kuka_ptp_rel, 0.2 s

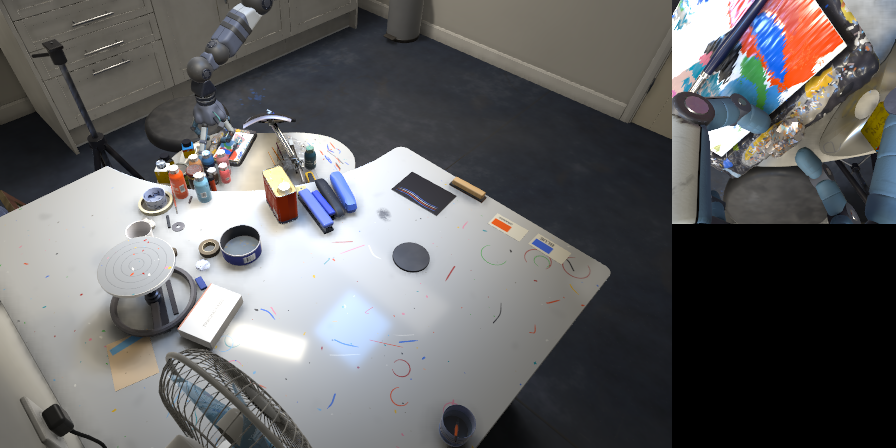R joints 2 30 38 0 -68 59, 436 -16 14, 1 0 -100, 49 -87 0, 36, tips 0 -26 133, 113 0 130, 0 26 132, -111 0 132. Torso joints 503. Base. Camera 1093 1070 953, -51 -44 -74, -66 75 1

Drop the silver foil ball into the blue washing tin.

PTP_REL {A1 -0.10, A2 0.39, A3 -1.08, A4 -0.01, A5 0.70, A6 0.11}
GRIP(35.8)
